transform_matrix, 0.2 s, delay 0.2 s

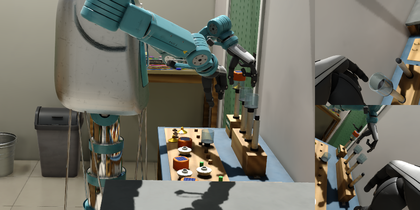R 346 -288 1063, 16 21 -97, 59 77 26, 21, tips 15 22 124, 15 72 126, 6 43 74. L 488 31 1047, 1 -1 -100, -88 47 -2, 43, tips 15 -7 124, 15 -87 125, 6 -44 74. Base. Camera 133 -1652 1404, 3 97 -26, 100 -2 3
right matrix: -0.793 0.589 0.156 0.346 0.609 0.765 0.208 -0.288 0.003 0.260 -0.966 1.063; gripper: 0.021; thumb: 0.015 0.022 0.124; index: 0.015 0.072 0.126; middle: 0.006 0.043 0.074
left matrix: -0.474 -0.881 0.009 0.488 -0.881 0.473 -0.015 0.031 0.008 -0.015 -1.000 1.047; gripper: 0.043; thumb: 0.015 -0.007 0.124; index: 0.015 -0.087 0.125; middle: 0.006 -0.044 0.074
base: 0.000 0.000 0.000

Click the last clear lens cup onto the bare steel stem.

right matrix: -0.793 0.589 0.156 0.346 0.610 0.765 0.207 -0.289 0.003 0.260 -0.966 1.063; gripper: 0.020; thumb: 0.016 0.021 0.124; index: 0.016 0.072 0.126; middle: 0.006 0.043 0.075
left matrix: -0.419 -0.908 -0.001 0.433 -0.908 0.419 -0.006 0.083 0.006 -0.002 -1.000 0.999; gripper: 0.044
